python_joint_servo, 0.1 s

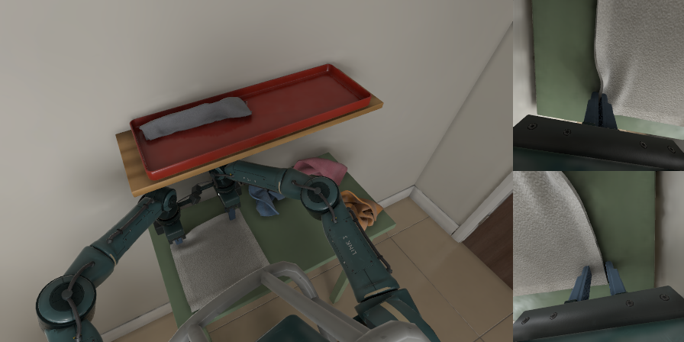R joints 98 10 -116 49 -65 81 -56, 591 -112 15, -8 -1 -100, 100 1 -8, 28. L joints 100 11 -113 62 109 -77 -43, 568 68 22, 0 0 -100, -100 0 0, 4. Torso joints 251. Base. Camera 53 44 836, 60 -29 -75, -44 -90 -1
right.servo_j([1.711, 0.172, -2.019, 0.859, -1.142, 1.422, -0.975])
right.gripper.move(0.028)
left.servo_j([1.753, 0.190, -1.975, 1.090, 1.905, -1.339, -0.746])
left.gripper.move(0.004)
torso.move(0.251)
base.move(0.000, 0.000, 0.000)

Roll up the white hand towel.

right.servo_j([1.716, 0.186, -2.021, 0.891, -1.146, 1.408, -0.959])
right.gripper.move(0.020)
left.servo_j([1.753, 0.189, -1.975, 1.089, 1.905, -1.338, -0.746])
